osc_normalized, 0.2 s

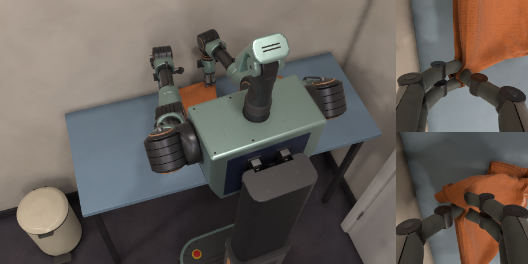R 617 -108 141, -5 0 -100, -100 7 5, 0, tips 0 -7 142, 12 9 144, -12 10 145. L 625 80 141, 5 -1 -100, -100 7 -5, 0, tips 0 5 142, 12 -9 145, -12 -7 145. Base. Camera -509 382 1616, 51 -20 -84, -36 -93 1

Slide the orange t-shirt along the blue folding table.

[0.014, 0.000, -0.009, 0.000, 0.000, 0.000, 1.00, 0.000, 0.000, 0.000, 0.000, 0.000, 0.000, 0.000, 0.000, 0.000, 0.013, 0.000, -0.008, 0.000, 0.000, 0.000, 1.00, 0.000, 0.000, 0.000, 0.000, 0.000, 0.000, 0.000, 0.000, 0.000, -0.080, 0.000, 0.000]
